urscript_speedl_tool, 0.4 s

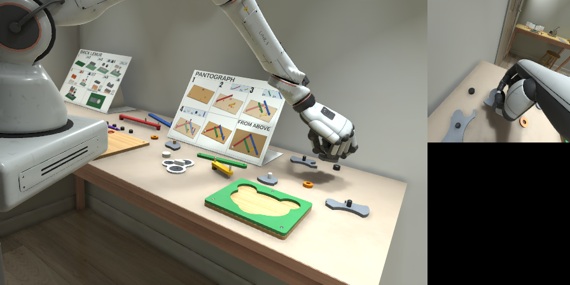R 392 302 915, 23 93 29, 84 -4 -55, 0, tips 24 52 154, 26 80 156, 9 63 90, -14 60 80, -31 59 73. Base. Camera 369, 3 30 95, 100 -9 0

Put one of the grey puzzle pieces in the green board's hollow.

speedl(in_tool([-0.044, -0.032, -0.048, 0.31, 0.01, -0.66]), a=5)
rq_move(255)
set_thumb([0.000, 0.000, 0.000])
set_index([0.000, 0.000, 0.000])
set_middle([0.000, 0.000, 0.000])
set_ring([0.000, 0.000, 0.000])
set_little([0.000, 0.000, 0.000])
set_base([0.000, 0.000, 0.000])
